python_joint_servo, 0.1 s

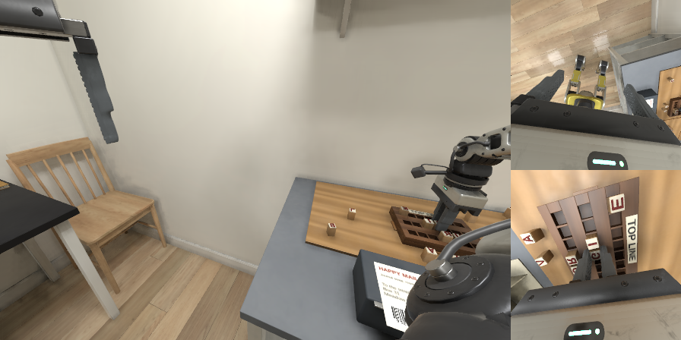R joints 29 128 -80 82 -44 59 -86, 104 -686 53, 0 0 -100, 50 -87 0, 17. L joints 128 10 -76 77 -55 115 -100, 341 6 356, 0 0 -100, 0 -100 0, 110. Torso joints 312. Base. Camera 112 -56 397, 71 -56 -43, -62 -78 0
right.servo_j([0.499, 2.241, -1.388, 1.437, -0.768, 1.034, -1.496])
right.gripper.move(0.017)
left.servo_j([2.232, 0.172, -1.321, 1.343, -0.956, 2.011, -1.744])
left.gripper.move(0.110)
torso.move(0.312)
base.move(0.000, 0.000, 0.000)

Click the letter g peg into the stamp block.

right.servo_j([0.500, 2.230, -1.395, 1.433, -0.770, 1.028, -1.497])
right.gripper.move(0.009)
left.servo_j([2.232, 0.168, -1.322, 1.337, -0.957, 2.012, -1.745])
